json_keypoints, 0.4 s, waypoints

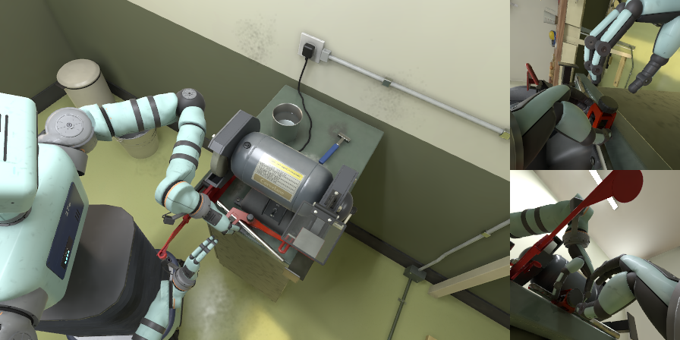R 438 19 13, 69 72 9, 10 -22 97, 44, tips 13 11 104, 18 67 105, 4 68 105. L 481 73 18, 30 37 -88, -76 65 2, 30, tips 13 -18 104, 18 -60 105, 4 -61 105. Camera 520 -259 842, 4 52 -85, 100 -3 3
{"right": {"points": [355.2, -67.8, 2.2, 434.6, 25.6, -18.1, 441.1, 11.5, 44.2], "thumb": [12.9, 10.9, 104.3], "index": [17.7, 67.5, 105.5], "middle": [3.5, 67.8, 104.8]}, "left": {"points": [445.8, 28.3, 123.4, 462.5, 89.4, 18.4, 500.4, 56.8, 17.4], "thumb": [12.9, -18.1, 104.5], "index": [17.7, -60.5, 105.4], "middle": [3.6, -60.9, 105.3]}}

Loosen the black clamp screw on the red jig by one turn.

{"right": {"points": [363.6, -54.0, 0.3, 443.0, 39.4, -20.2, 449.5, 25.4, 42.1], "thumb": [12.6, 10.9, 104.1], "index": [17.7, 66.8, 105.6], "middle": [3.5, 67.9, 104.8]}, "left": {"points": [445.8, 28.1, 123.5, 471.2, 81.7, 18.3, 491.6, 64.2, 17.8], "thumb": [14.4, -37.9, 98.5], "index": [17.1, -46.6, 101.6], "middle": [3.6, -53.8, 103.0]}}
